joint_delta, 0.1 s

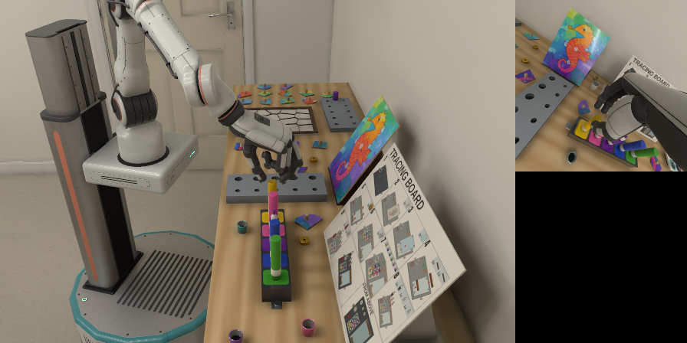R joints 40 11 102 28 62 -96, 574 -246 168, 4 7 -100, 96 28 6, 30, tips 21 41 177, 34 92 178, 9 92 178, -14 57 89, -31 56 80. Torso joints 435. Base. Camera 824 -1187 766, -25 82 -52, 96 28 -2

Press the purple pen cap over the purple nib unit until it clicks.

R463459527492488543499t500500500i500500500m500500500r500500502l501500502 B500500500
